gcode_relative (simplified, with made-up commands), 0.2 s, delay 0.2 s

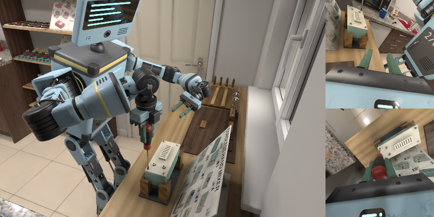R 467 -349 293, 1 0 -100, 30 95 1, 29. L 476 24 183, -46 -81 -36, -88 40 24, 42. Base. Camera 714 -910 760, -28 82 -50, 94 33 2

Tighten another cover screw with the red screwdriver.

T1 G91 G1 X-0.1 Y0.0 Z0.0 A0.3 B-0.2 C-24.7 S0.5
